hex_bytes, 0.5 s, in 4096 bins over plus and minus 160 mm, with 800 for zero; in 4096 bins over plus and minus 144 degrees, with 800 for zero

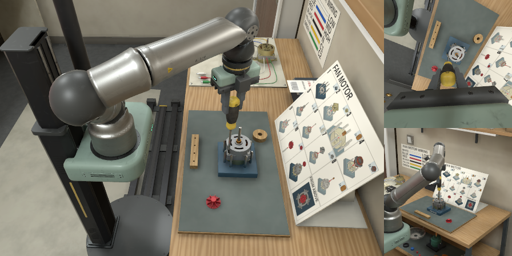R 97 538 638, -1 100 1, 91 0 42, 31. Base. Camera 802, -1 69 72, 100 2 0

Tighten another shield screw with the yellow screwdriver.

7E47E38038078004E5CD6800800800
